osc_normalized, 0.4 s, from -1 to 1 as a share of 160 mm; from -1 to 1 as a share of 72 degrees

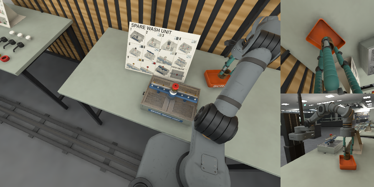R 690 -116 922, 0 0 -100, -96 -29 0, 50. Base. Camera 1 192 1579, 46 17 -87, 35 -94 0

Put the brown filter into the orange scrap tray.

[0.003, 0.002, -0.238, 0.000, 0.000, 0.000, 0.37, 0.000, 0.000, 0.000]
